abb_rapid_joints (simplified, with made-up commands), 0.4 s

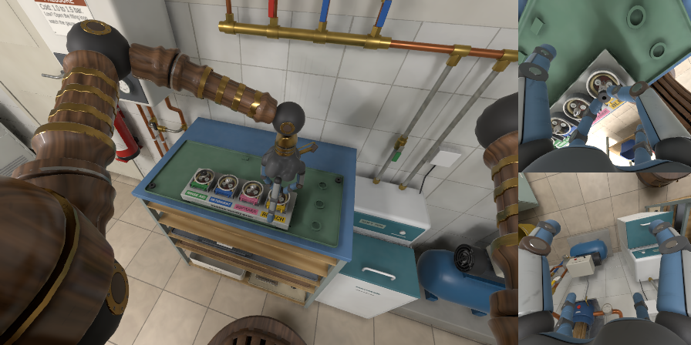R joints 1 96 83 95 -96 -96 -130, 516 -705 259, 0 0 -100, 84 54 0, 195, tips 0 -110 179, 109 0 179, 0 109 179, -109 0 179. L joints 37 104 -106 120 -86 69 -10, 564 99 113, 0 0 -100, 0 -100 0, 19, tips 0 19 178, 116 0 177, 0 -19 178, -123 0 175. Torso joints 346. Base. Camera 112 24 709, 63 21 -75, 32 -95 0
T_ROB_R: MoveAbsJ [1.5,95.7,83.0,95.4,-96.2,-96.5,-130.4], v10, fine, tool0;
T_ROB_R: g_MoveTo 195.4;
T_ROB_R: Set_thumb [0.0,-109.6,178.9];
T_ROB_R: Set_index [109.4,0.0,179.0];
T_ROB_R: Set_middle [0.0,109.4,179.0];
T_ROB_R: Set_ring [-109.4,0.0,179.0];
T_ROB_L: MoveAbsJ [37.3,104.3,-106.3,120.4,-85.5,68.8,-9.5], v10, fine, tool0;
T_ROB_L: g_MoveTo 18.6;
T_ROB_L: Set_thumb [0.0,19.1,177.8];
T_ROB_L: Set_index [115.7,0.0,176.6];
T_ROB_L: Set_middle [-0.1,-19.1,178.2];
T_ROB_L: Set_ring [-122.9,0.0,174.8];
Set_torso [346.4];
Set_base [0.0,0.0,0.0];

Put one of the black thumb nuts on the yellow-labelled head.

T_ROB_L: MoveAbsJ [37.5,104.4,-106.4,120.3,-85.7,68.9,-9.7], v10, fine, tool0;
T_ROB_L: g_MoveTo 3.9;
T_ROB_L: Set_thumb [0.0,10.6,173.5];
T_ROB_L: Set_index [116.2,0.0,176.6];
T_ROB_L: Set_middle [-1.4,-6.5,171.6];
T_ROB_L: Set_ring [-128.8,0.0,170.3];
Set_base [0.1,0.0,0.0];
